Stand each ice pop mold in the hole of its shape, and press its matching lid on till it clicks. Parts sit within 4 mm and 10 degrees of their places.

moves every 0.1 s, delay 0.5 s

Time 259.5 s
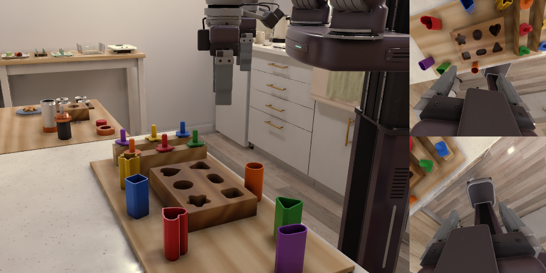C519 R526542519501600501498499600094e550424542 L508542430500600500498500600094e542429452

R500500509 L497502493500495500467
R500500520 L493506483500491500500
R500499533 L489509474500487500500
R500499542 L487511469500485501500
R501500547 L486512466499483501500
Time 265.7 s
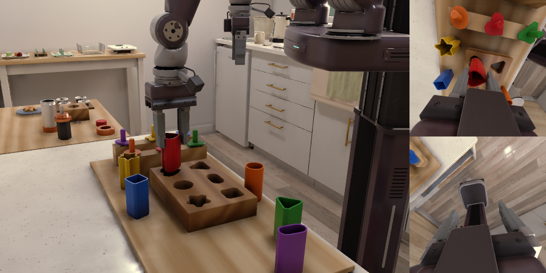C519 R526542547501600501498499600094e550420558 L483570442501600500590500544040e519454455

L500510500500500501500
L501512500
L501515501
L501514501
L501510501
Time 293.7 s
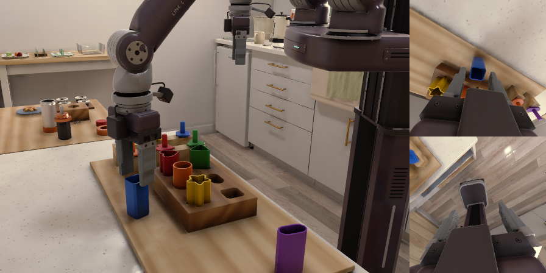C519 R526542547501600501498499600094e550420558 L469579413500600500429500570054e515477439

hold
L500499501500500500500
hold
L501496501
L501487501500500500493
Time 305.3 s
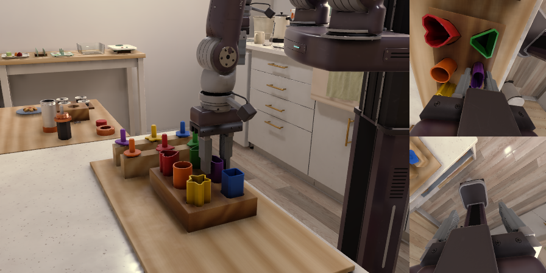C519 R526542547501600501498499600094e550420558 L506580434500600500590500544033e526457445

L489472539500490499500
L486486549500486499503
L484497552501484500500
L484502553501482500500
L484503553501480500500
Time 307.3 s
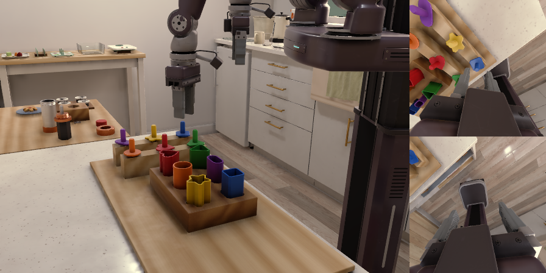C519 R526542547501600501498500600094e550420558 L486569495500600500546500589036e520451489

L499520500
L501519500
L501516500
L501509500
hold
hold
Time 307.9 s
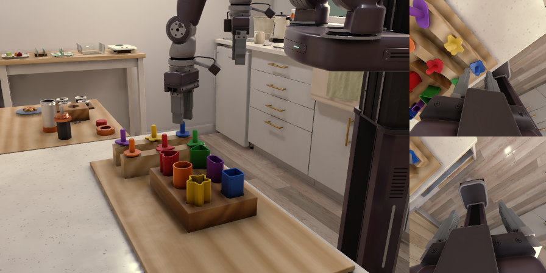C519 R526542548501600500498500600094e550420558 L485575495500600500546500589036e517457489

L500498500500500500464
hold
L501499500
hold
L501498500
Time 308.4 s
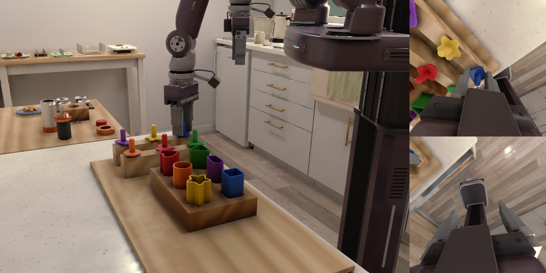C519 R526542548501600500498500600094e550420558 L485581495500600500546500589036e516461490

L501489500
L501477500
L502462499
L503452495500499500500
L508454482500498500500
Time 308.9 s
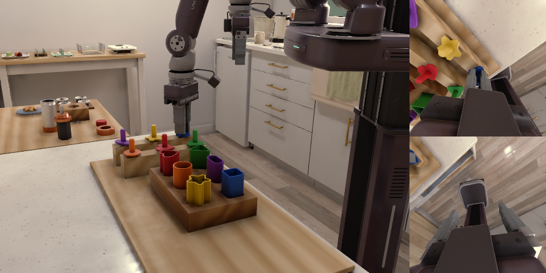C519 R526542548501600500498500600094e550420558 L485580495500600500546500589012e516461490

L513463468500496500500
L517477456500495499500
L519488449500494499500
L520495447499493499500
L521497447499491500500
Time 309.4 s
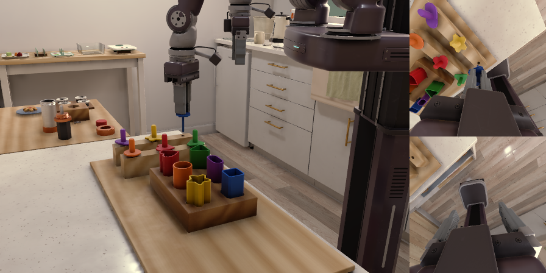C519 R526542548501600500498500600094e550420558 L486562492499600500545500589012e523446486

L521498447499491500500
L521498447499491500500
L522499447499491499500
L521499447499491499500
L521499447499492500500
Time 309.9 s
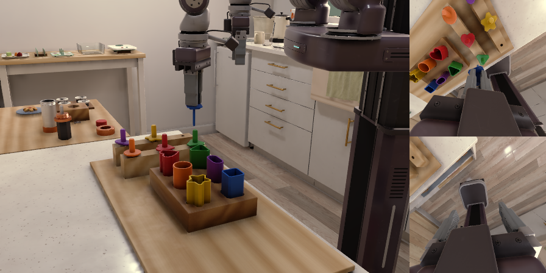C519 R526542547501600500498500600094e550420558 L496555467500600501534499594012e530438471

L521499447499492500500
L521501447499494500500
L520504450499496499500
L516510464499497499500
L509514479
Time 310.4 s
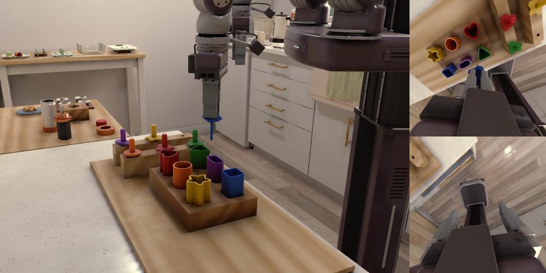C519 R526542547501600500498500600094e550420558 L506555439499600501519499598012e537437454

L504510491
hold
hold
hold
L501508501
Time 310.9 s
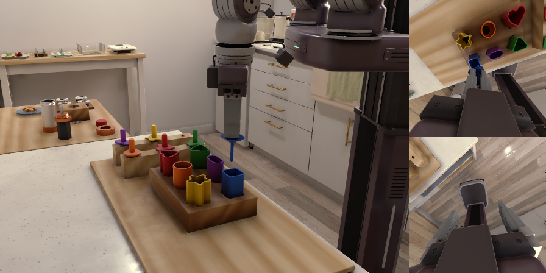C519 R526542547501600501498499600094e550420558 L514559418500600501512499599012e540441441

L501517500
L501523500
L501524501
L501521501499500501500
L501515501
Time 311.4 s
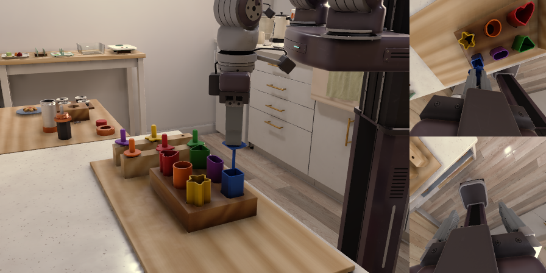C519 R526542547501600501498499600094e550420558 L514561418500600500512500599012e539443440

L501511501
L501509501500499500500
L502508502
L502511502
L502511502500500500500
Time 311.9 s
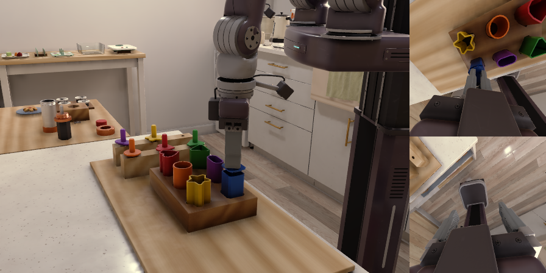C519 R526542547501600501498499600094e550420558 L514572418500600500512500599012e535451436

L503511502
hold
hold
L503505502
L503500502500500499512
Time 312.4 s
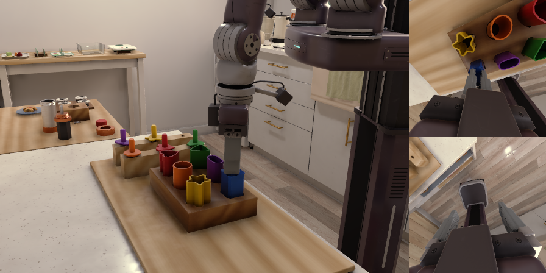C519 R526542548501600500498500600094e550420558 L514574417499600500511501599012e535453436

hold
L502499502
hold
L502498501
L501489501
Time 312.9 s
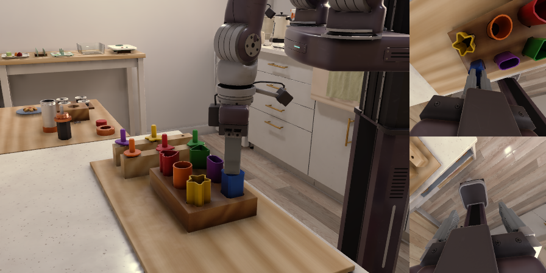C519 R526542547501600501498499600094e550420558 L514574417499600499512501599013e535452436

L500478502
L499465508
L496459516
L491468531
L486484544501499500512
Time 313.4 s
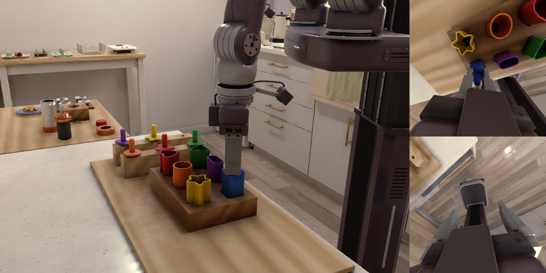C519 R526542547501600501498499600094e550420558 L514572418500600500511500599024e535451436

L483497551
L483504553501499500500
L483507553
L484507553501498500500
L483507553
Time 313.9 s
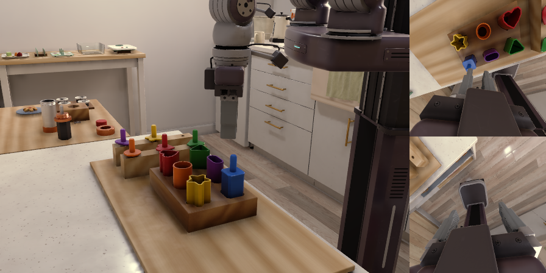C519 R526542547501600501498499600094e550420558 L511557429500600499511501599024e538439448

L483508553501499501500
L484511552501499501500
L485513548
L490517536
L494517522
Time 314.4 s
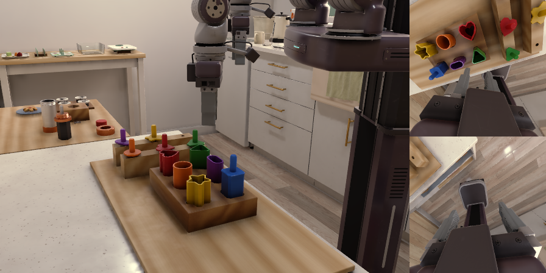C519 R526542547501600501498499600094e550420558 L501560456501600499509501600036e530440464

L498511510
L500504504
hold
hold
L501505500
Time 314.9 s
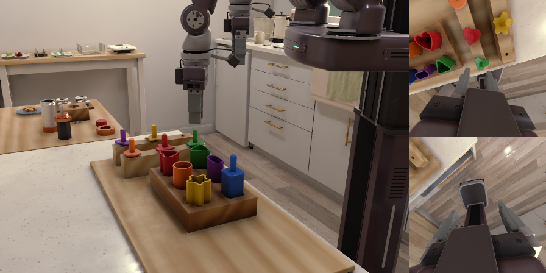C519 R526542548501600501498500600094e550420558 L494568476500600499508501600036e523447477

L501512500500499500500
L501518500
L501520501
L501519501
L502515500
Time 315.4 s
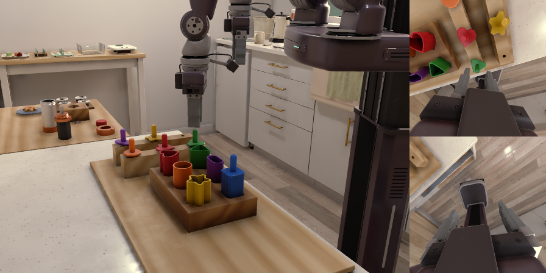C519 R526542547501600501498500600094e550420558 L494570477500600500508500600036e522449477

L501508500
L501502500
hold
L501499500500500500464
hold
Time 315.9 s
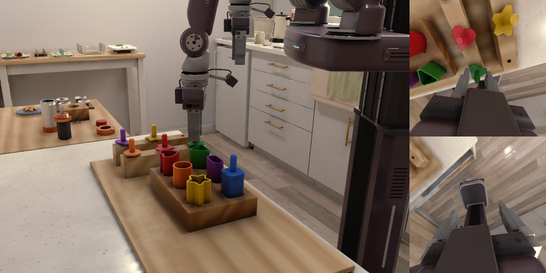C519 R526542547501600500498500600094e550420558 L494580477500600500507500600036e518457477

hold
hold
L501498500
L501490500
L501480501
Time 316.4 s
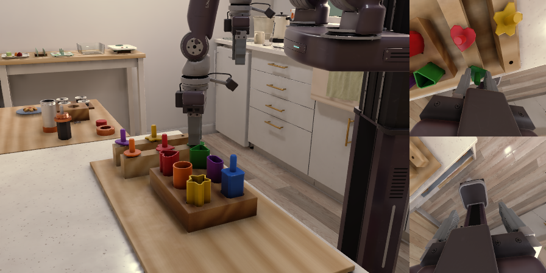C519 R526542547501600501498500600094e550420558 L494580477500600500507500600012e518458477

L501468501
L501459499500502500500
L503455490500506500500
L504458480500510500500
L505470467500515499500
L507483457499518499500
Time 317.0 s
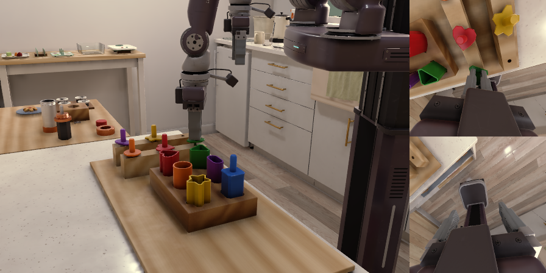C519 R526542547501600501498500600094e550420558 L494575477500600500507500600012e521451477

L507495453499517500500
L507502455499514500500
L506509467499509500500
L504512482499505500500
L503509493
